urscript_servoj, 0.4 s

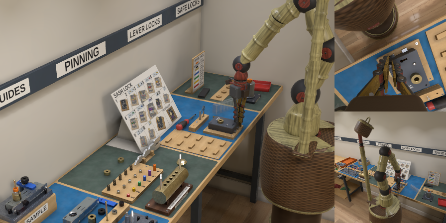R joints -3 -18 37 128 1 33 -154, 334 18 65, 0 1 -100, 40 92 1, 7. Torso joints 174. Base. Camera -401 2091 1137, 43 -79 -43, -88 -48 0
servoj([-0.0481, -0.3155, 0.6401, 2.2385, 0.0139, 0.5750, -2.6920])
rq_move(241)
set_torso([0.174])
set_base([0.000, 0.000, 0.0000])

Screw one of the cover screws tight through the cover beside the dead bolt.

servoj([-0.0585, -0.3042, 0.6371, 2.2308, 0.0067, 0.5726, -1.8292])
rq_move(254)
set_base([0.000, 0.000, 0.0001])
